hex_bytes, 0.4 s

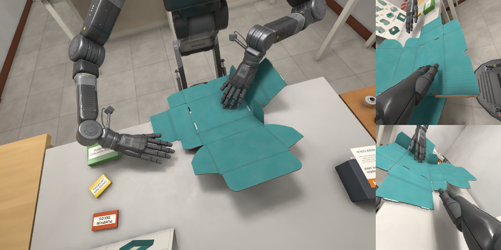R -230 664 261, 22 97 -2, 97 -22 -12, 29, tips 55 104 74, 27 144 97, 4 154 102, -17 145 97, -40 122 87. L 138 658 521, 17 97 15, 68 -23 70, 32, tips 55 -104 74, 27 -143 97, 4 -158 95, -18 -144 98, -40 -123 86. Base. Camera 1467, -11 87 48, 99 12 0

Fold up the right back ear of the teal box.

74982A8B17CD80D7FEB1F8008008008008008008008008008008008008008008007FA7FD802800800800D3E8008008008008008007FF82B821800800800800800800800800800
